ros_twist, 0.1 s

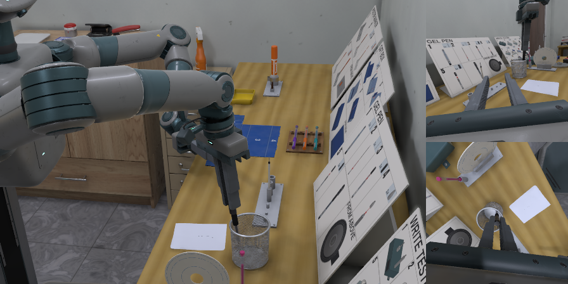R 603 -227 156, 12 0 -99, -63 78 -7, 13. L 565 56 107, 63 -78 -1, -78 -63 0, 40. Base. Camera 688 -1250 828, -10 88 -46, 99 9 -4

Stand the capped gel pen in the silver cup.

right_twist: {linear: {x: 0.001, y: 0.000, z: -0.005}, angular: {x: 0.00, y: 0.00, z: 0.00}}
right_gripper: {position: 0.007}
left_twist: {linear: {x: 0.000, y: 0.000, z: 0.000}, angular: {x: 0.00, y: 0.00, z: 0.00}}
left_gripper: {position: 0.040}
cmd_vel: {linear: {x: 0.000, y: 0.000}, angular: {z: 0.00}}
